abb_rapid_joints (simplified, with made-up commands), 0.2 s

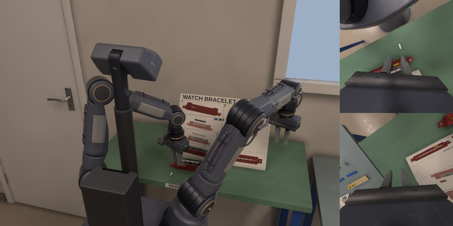R joints 32 8 7 77 -19 87 -1, 383 -473 180, 0 0 -100, 41 91 0, 23. L joints -58 29 -6 106 -11 61 27, 296 -61 67, 0 0 -100, 52 86 0, 23. Torso joints 483. Base. Camera -766 -379 887, 84 27 -47, 29 -96 -3
T_ROB_R: MoveAbsJ [31.7,7.7,6.9,76.7,-18.9,86.8,-1.2], v10, fine, tool0;
T_ROB_R: g_MoveTo 22.7;
T_ROB_L: MoveAbsJ [-57.6,29.0,-6.4,105.9,-10.7,61.3,26.9], v10, fine, tool0;
T_ROB_L: g_MoveTo 23.5;
Set_torso [483.0];
Set_base [0.0,0.0,0.0];

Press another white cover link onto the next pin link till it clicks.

T_ROB_L: MoveAbsJ [-59.2,27.7,-8.5,108.9,-10.1,59.7,35.2], v80, fine, tool0;
